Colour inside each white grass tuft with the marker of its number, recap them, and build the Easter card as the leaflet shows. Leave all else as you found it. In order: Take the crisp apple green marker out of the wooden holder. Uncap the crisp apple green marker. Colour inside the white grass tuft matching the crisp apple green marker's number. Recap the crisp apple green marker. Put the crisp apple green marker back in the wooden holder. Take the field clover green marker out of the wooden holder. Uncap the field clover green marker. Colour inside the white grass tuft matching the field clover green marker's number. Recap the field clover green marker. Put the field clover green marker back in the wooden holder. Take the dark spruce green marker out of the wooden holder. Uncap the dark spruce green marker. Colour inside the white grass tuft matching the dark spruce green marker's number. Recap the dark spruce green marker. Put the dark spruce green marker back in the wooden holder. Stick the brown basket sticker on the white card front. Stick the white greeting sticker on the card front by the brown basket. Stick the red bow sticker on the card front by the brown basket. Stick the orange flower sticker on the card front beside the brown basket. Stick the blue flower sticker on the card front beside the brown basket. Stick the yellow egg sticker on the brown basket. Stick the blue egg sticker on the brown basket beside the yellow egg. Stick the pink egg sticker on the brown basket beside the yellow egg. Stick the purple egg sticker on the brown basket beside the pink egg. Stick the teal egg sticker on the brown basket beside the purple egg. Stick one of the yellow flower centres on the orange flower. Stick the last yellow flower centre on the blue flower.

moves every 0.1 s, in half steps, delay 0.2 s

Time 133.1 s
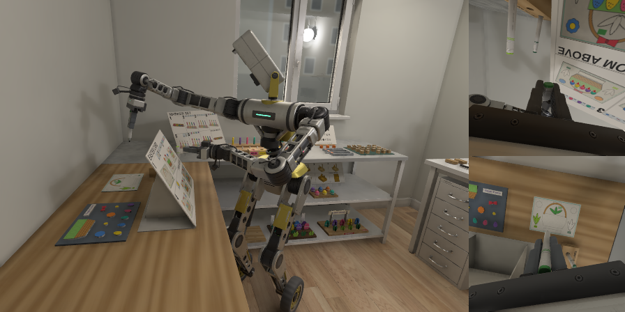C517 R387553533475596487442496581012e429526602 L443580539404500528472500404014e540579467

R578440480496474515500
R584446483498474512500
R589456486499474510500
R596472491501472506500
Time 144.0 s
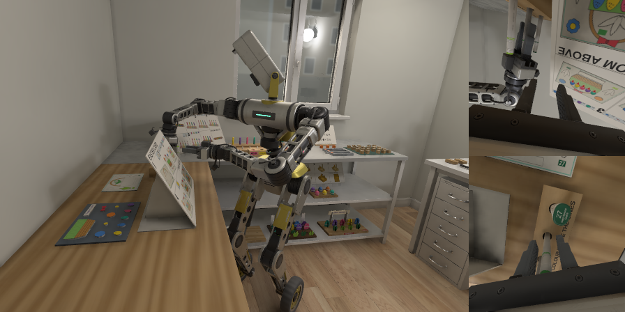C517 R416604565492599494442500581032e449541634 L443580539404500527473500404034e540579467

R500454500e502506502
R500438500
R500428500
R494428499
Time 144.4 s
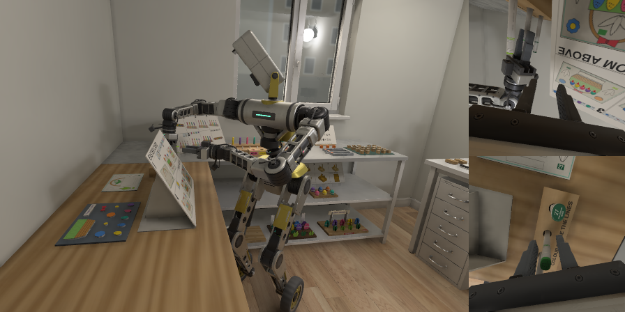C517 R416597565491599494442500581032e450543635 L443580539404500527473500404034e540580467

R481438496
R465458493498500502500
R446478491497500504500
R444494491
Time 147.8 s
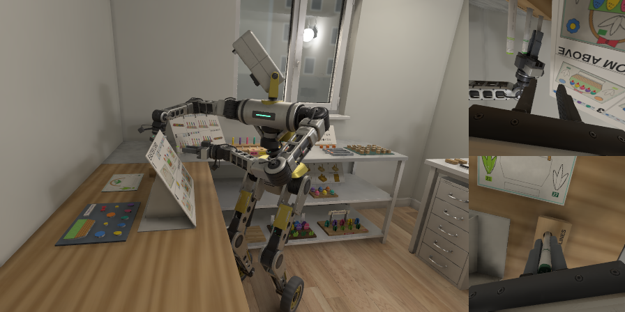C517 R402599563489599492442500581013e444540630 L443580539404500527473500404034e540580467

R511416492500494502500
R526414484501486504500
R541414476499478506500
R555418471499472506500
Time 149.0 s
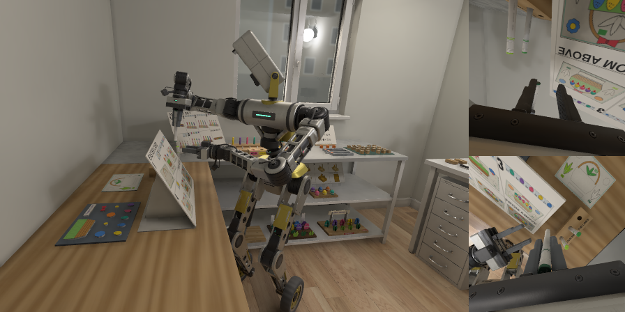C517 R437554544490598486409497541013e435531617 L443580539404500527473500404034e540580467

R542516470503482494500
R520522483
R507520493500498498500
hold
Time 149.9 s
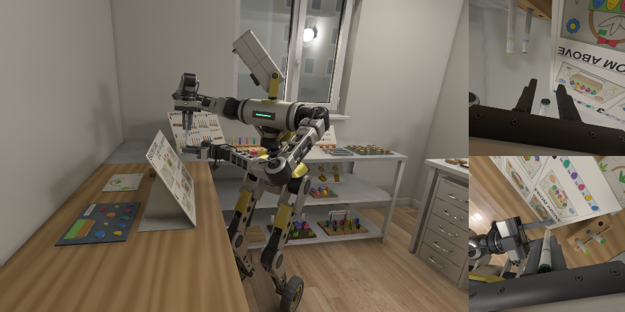C517 R447558537496599487404500528013e432528610 L443580539404500527473500404034e541579467

R500526502
R500530502
R500528502
R500520502
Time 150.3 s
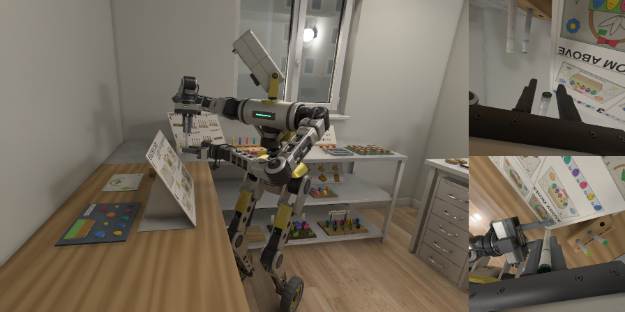C517 R446563538496599487404500528013e432529612 L443580539404500527473500404034e541579467

R500510502
hold
hold
L500500500500500500466
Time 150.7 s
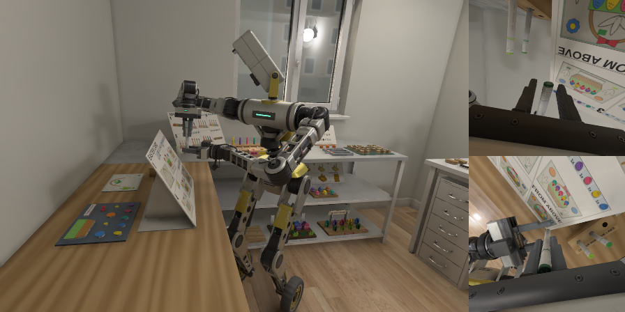C517 R447565538496599487404500528013e433530613 L443580539404500527473500404034e541579467

hold
hold
hold
hold
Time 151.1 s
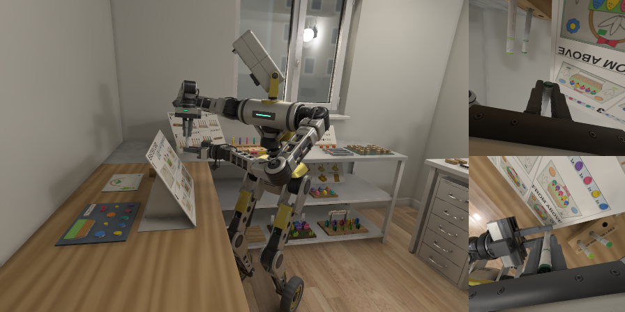C517 R447565538496599487404500528013e433530613 L443580539404500527473500404014e541579467

R500496500
R500492500
R500486500
R500482498
R500476498
R500476500
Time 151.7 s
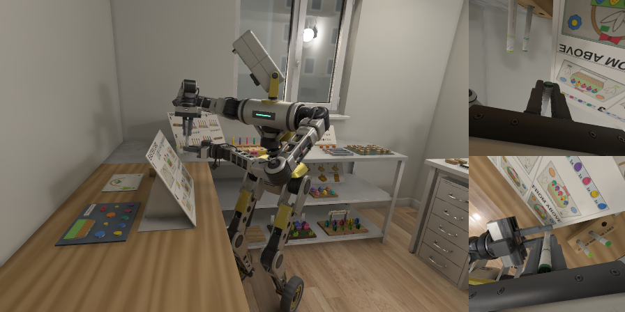C517 R447563538496599487404500528013e432530612 L443580539404500527473500404014e540579467

R502476502
R500478500
R500486500
hold
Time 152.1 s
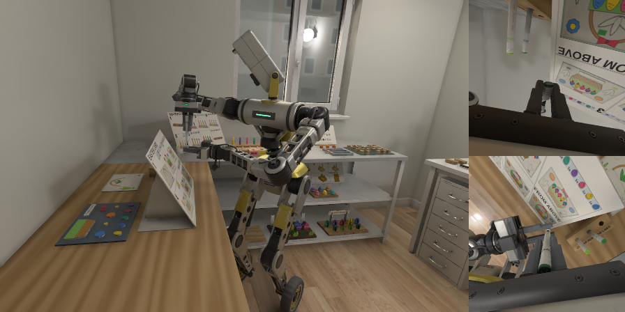C517 R447558538496599486404500528013e432528611 L443580539404500527473500404014e541579467

hold
hold
R496490503
R491480507498504502500
R478478517495510507500
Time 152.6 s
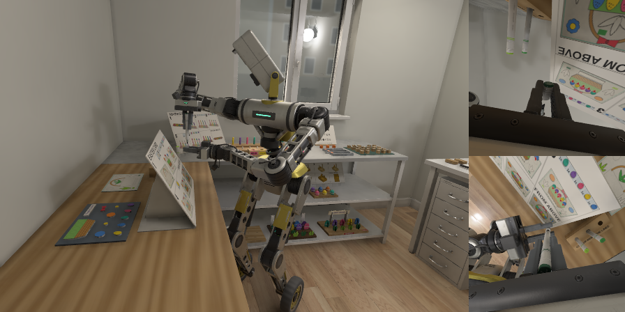C517 R447557538496599487404500528013e432528611 L443580539404500527473500404014e541579467

R464484531493518511500
R450496547492526515500
R441508554490530517500
R435518555492532517500
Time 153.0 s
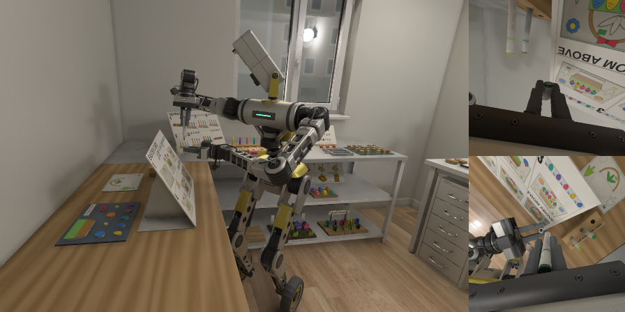C517 R441553543489598483407496537013e435531618 L443580539404500527473500404014e541579467

R430522552494534515500
R425528544494534513500e533536538 Le498500500
R423532540495536511500
R422538533495536507500
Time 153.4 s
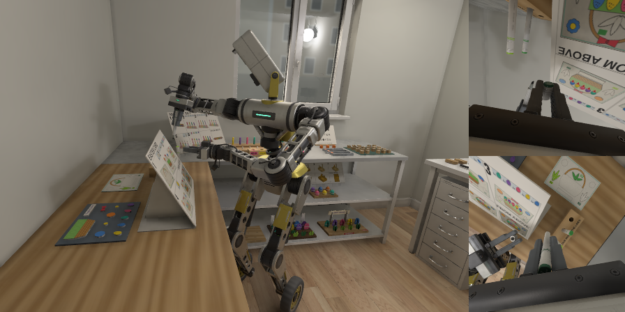C517 R426557554473595482420488559013e444540629 L443580539404500527473500404014e540579467

R421544527494536503500
R420550519494536501500
R419554511494536497500
R419558499493536493500
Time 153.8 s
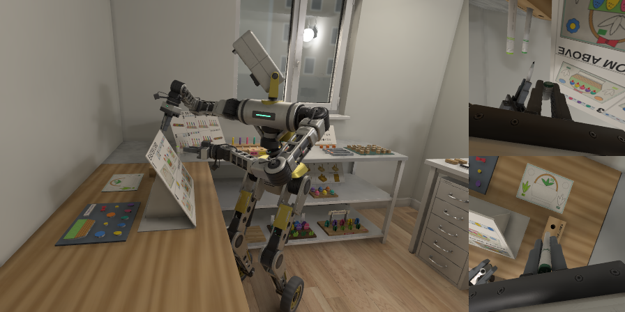C517 R409566561466593487439489579013e447542632 L443580539404500527473500404014e540579467

R420562492494536489500
R421566484496534486500
R424568478496534484500
R428568471498532482500
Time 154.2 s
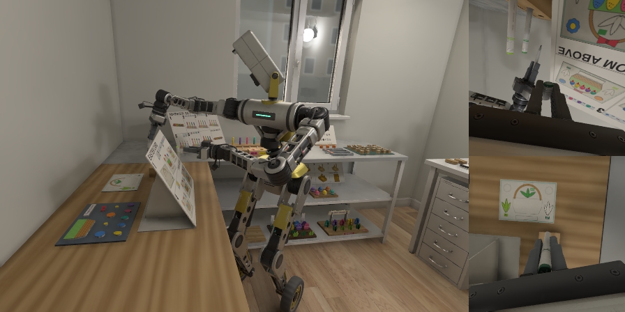C517 R392579562469595492462495592013e442539627 L443580539404500527473500404014e540579467

R431568469500530482500
R443564469500524484500e460484423
R458554473500518486500e469486432
R476536483499512492500
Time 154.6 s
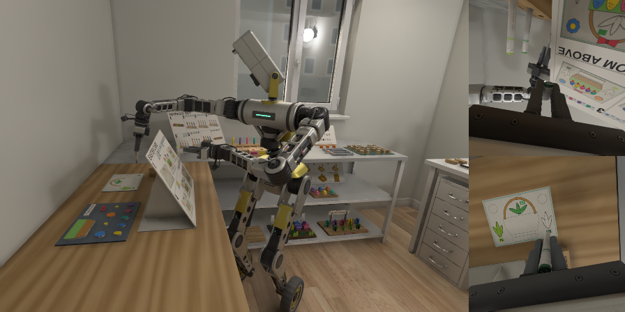C517 R376594557481598498484499599013e432535612 L443580539404500527473500404014e540579467

R489522491
R497510496
hold
hold
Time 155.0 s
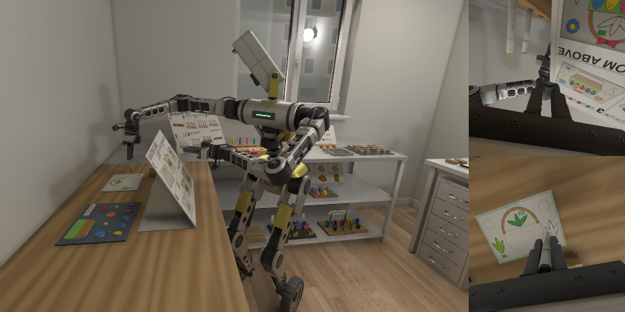C517 R372601554486599499491500600013e429535606 L443580539404500527473500404014e540579467

hold
R500508500
R500516500
R500520500
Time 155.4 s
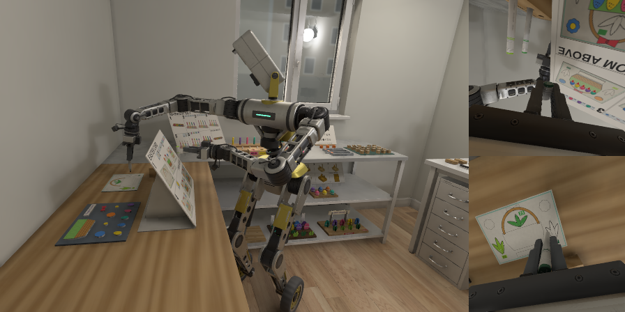C517 R372602554486599499491500600013e429535605 L443580539404500527473500404014e540579467

R500518500
R500520500
R500518500
R500512498
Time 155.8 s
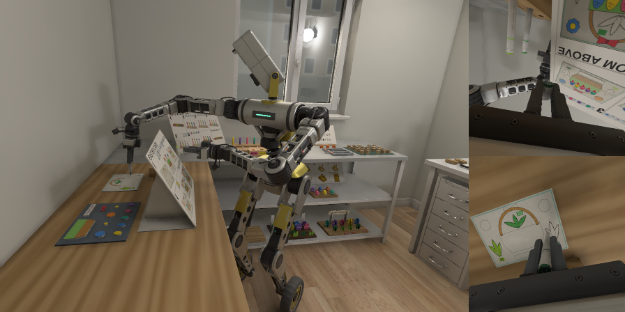C517 R372606554486599499491500600013e429536605 L443580539404500527473500404014e540579467

hold
R500504500500500498500
hold
hold
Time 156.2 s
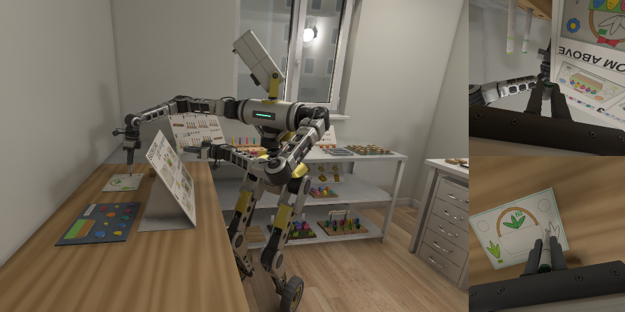C517 R372607554486599499491500600013e429536604 L443580539404500527473500404014e540579467

R513504504
R524504511
R527504519
R525504521
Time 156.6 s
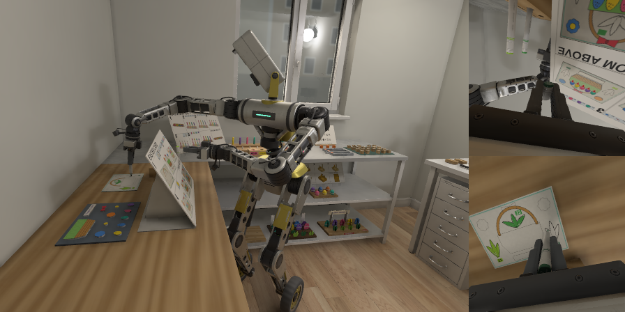C517 R374607554485599498491500600013e430536607 L443580539404500527473500404014e540579467

R525500521
R518496516
R485490494
R456488472
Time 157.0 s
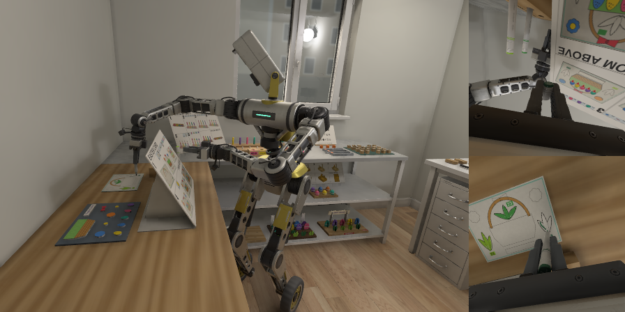C517 R378607558486599499491500600013e432537612 L443580539404500527473500404014e540579467

R464502474
R489514491
R509512507
R520504512
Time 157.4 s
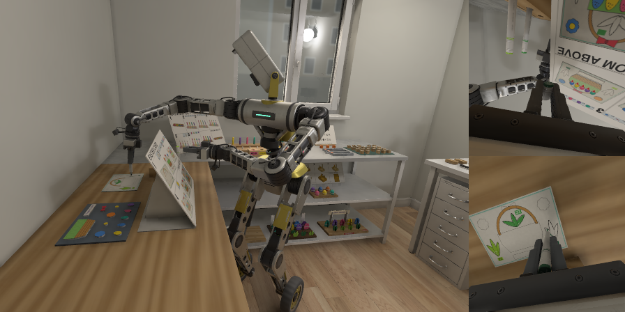C517 R372607554487599499491500600012e429536605 L443580539404500527473500404014e540579467

R526500515
R520496514
R480490505
R445490495
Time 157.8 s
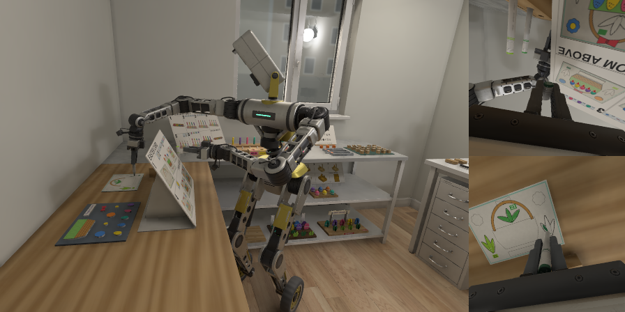C517 R376607557486599499491500600012e431536610 L443580539404500527473500404014e540579467

R453502492
R483514496
R510512503
R525504503
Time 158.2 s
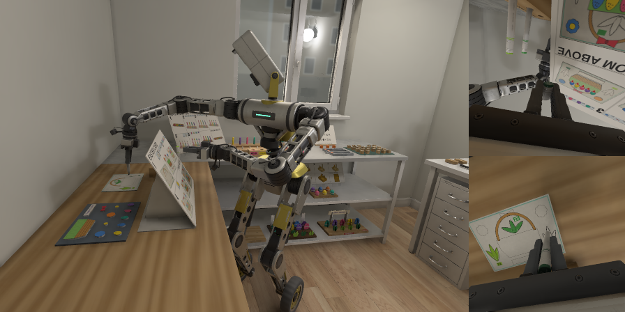C517 R368607556487599499491500600012e428536604 L443580539404500527473500404014e540579467

R531504506
R531504506
R531504508
R531504508
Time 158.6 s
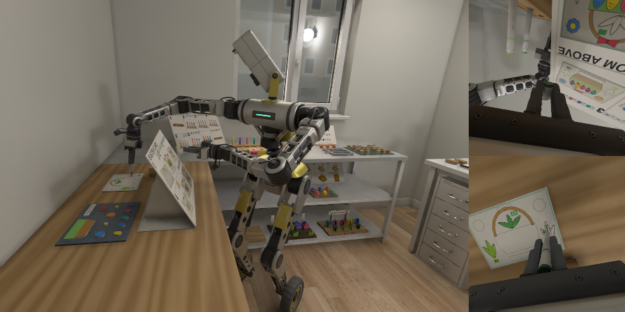C517 R374607557485599499491500600012e430537608 L443580539404500527473500404014e540579467

R531500508
R523496507
R476490499
R434488489
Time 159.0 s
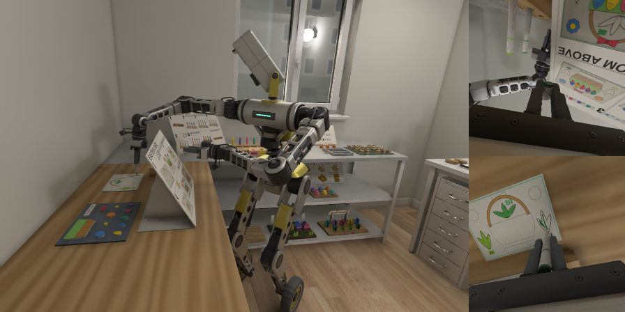C517 R380607558486599499491500600012e432537613 L443580539404500527473500404014e540579467

R446502487
R481514496
R511512505
R525504505
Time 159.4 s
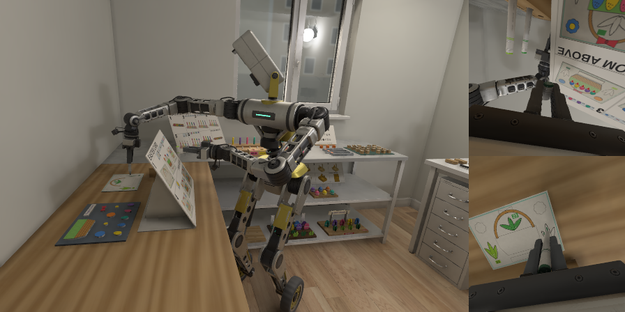C517 R370607556487599499491500600012e429537605 L443580539404500527473500404014e540579467

R531504506
R531502506
R531500508
R523496507
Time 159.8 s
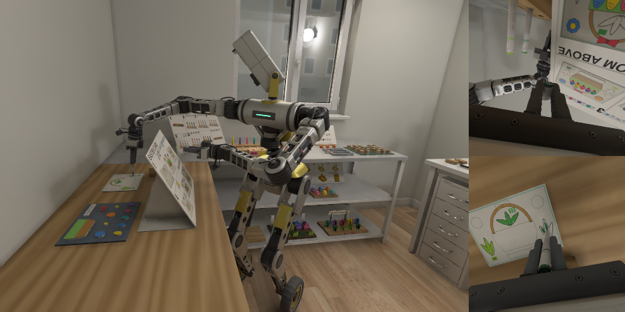C517 R376607557486599499491500600012e431537610 L443580539404500527473500404014e540579467

R487490506
R454488506
R462502503e489492475 Le500500500
R488514502
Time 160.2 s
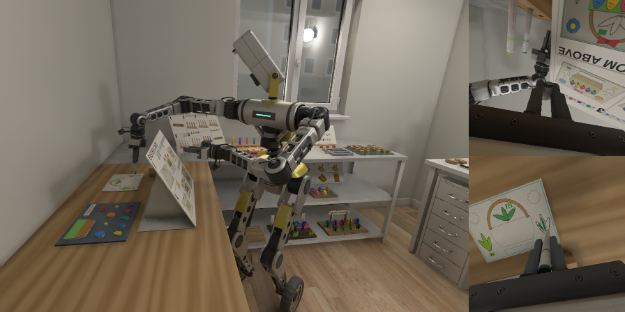C517 R374605559487599499491500600012e431537610 L443580539404500527473500404014e540579467

R510510497
R524504495
R527500494
R522496497
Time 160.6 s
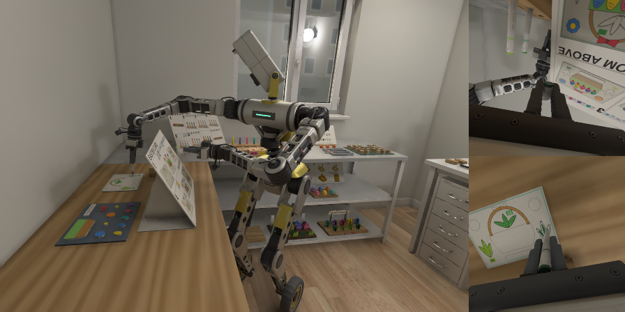C517 R374607559486599499491500600012e431536610 L443580539404500527473500404014e540579467

R491490505
R461488511
R467502508
R488514502
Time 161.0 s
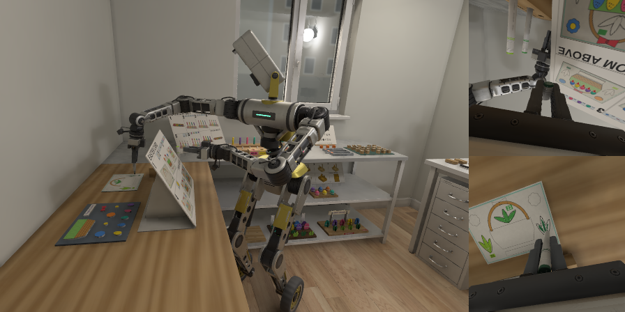C517 R373605559487599499491500600012e431536610 L443580539404500527473500404014e540579467

R512512498
R524504497
R529504494
R529502492
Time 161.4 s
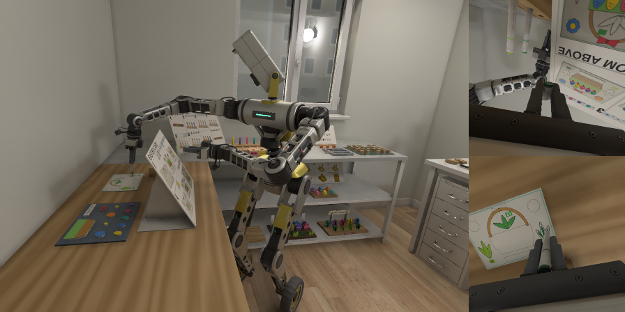C517 R374607559486599499491500600012e431536610 L443580539404500527473500404014e540579467

R529500490
R521496487
R477490477
R437486468
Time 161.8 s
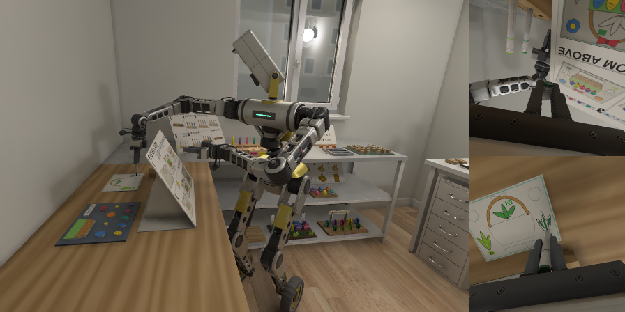C517 R379607557486599499491500600012e432537612 L443580539404500527473500404014e540579467

R450492476
R481498490
R498498500
hold
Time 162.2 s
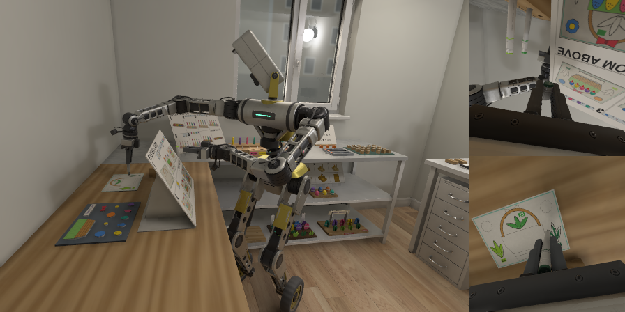C517 R370605553487599499491500600012e428536603 L443580539404500527473500404014e540579467

R500502500
R502510502499500496500
R506518501501500494500
R513514504501500496500
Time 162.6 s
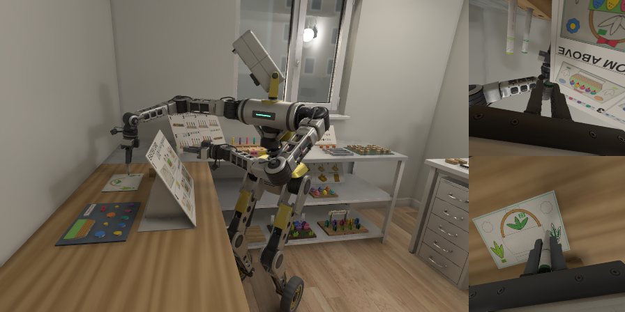C517 R370606553487599498491500600012e428536603 L443580539404500527473500404014e540579467

R521504507
R528504512
R528504516
R527504519
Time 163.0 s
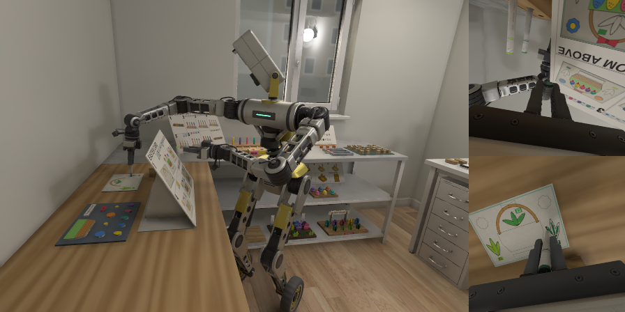C517 R374607554488599499491500600012e429536606 L443580539404500527473500404014e540579467

R523504521
R523500523
R516496516
R474490487
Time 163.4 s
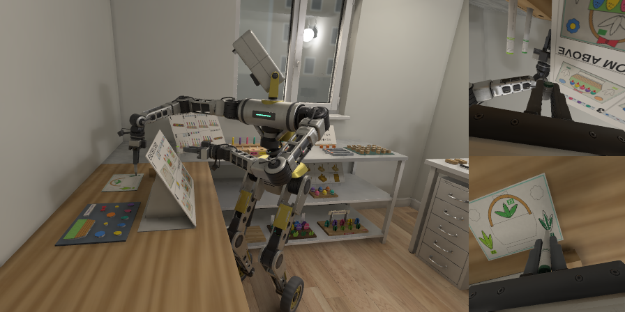C517 R379607558489599499491500600012e432537612 L443580539404500527473500404014e540579467

R438488462e470488427
R449502466e475490437
R482514488
R505512509
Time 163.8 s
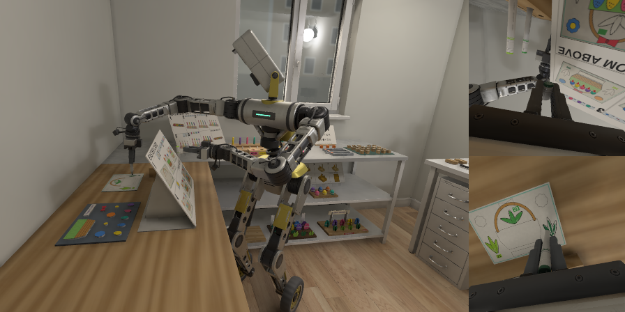C517 R371606553490599499491500600012e428535602 L443580539404500527473500404014e541579467

R516504516
R522504517
R528504514
R530500514
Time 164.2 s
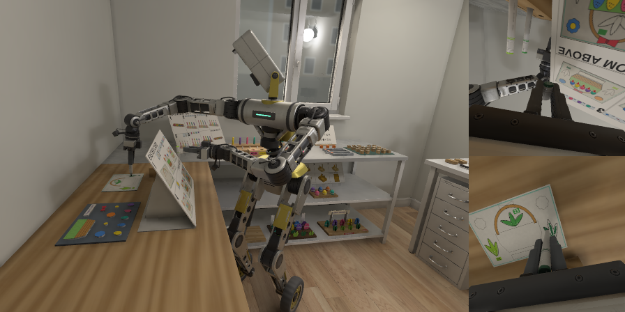C517 R374607555488599499491500600012e429536606 L443580539404500527473500404014e540579467

R522494511
R486490502
R453488492
R446492491
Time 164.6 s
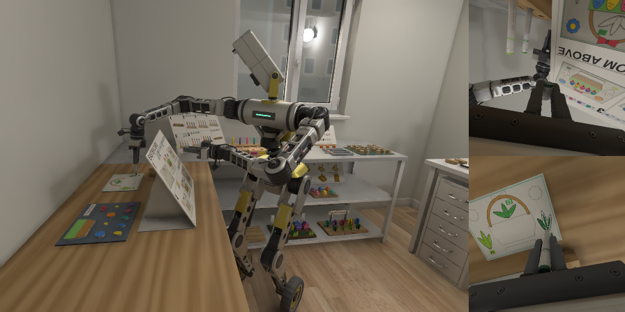C517 R376606557489599499491500600012e431536609 L443580539404500527473500404014e540579467

R457498494
R475510497
R494518499500500500500
R512512498
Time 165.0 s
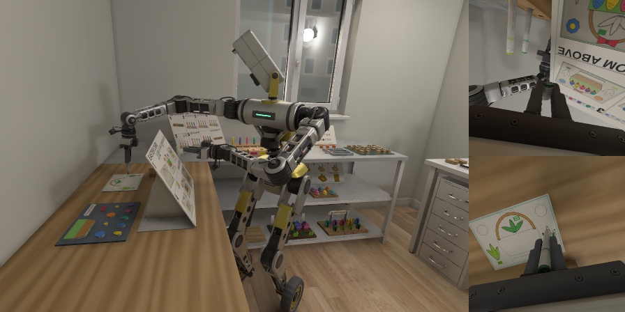C517 R367606556490599499491500600012e427536601 L443580539404500527473500404014e540579467

R524504499
R531504502
R533504504
R533504508
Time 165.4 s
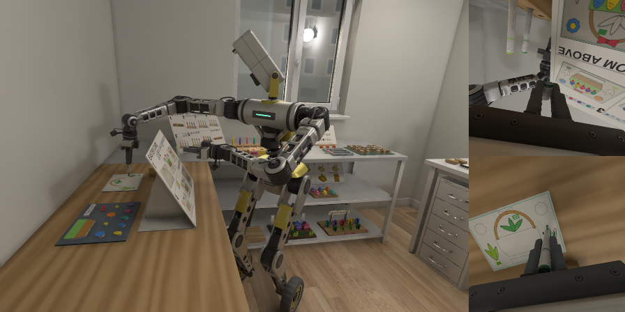C517 R371607556489599499491500600012e429536604 L443580539404500527473500404014e540579467

R532502510
R530498510
R521494507
R488490500
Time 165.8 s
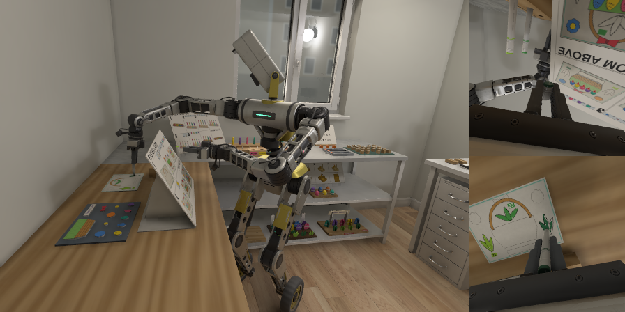C517 R378607557489599499491500600012e431536610 L443580539404500527473500404014e540579467

R453488494
R444492491
R457498492
R477510497
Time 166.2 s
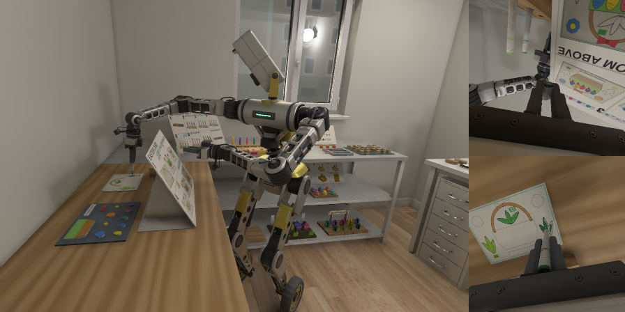C517 R371605556490600499491500600012e429536604 L443580539404500527473500404014e540579467

R494518501
R511514505
R521504507
R530504510
